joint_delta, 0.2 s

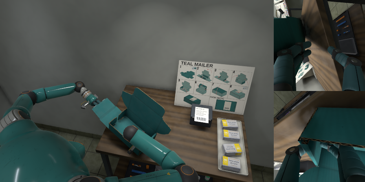R joints 80 54 -73 123 47 -83 1, 473 -107 835, 45 4 -89, 1 100 4, 6, tips 0 -14 147, 12 9 145, -12 8 144. L joints 44 67 -35 85 133 -65 -96, 485 231 848, 4 -87 -49, 13 50 -86, 40, tips 0 29 146, 12 -27 147, -12 -28 146. Torso joints 443. Base. Camera -24 -545 1791, 55 52 -65, 66 -75 -6

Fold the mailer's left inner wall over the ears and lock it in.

R500499499499499500499505t500497499i500503500m500503500 L500500500500500500501500t500500500i500500500m500500500 B500500500
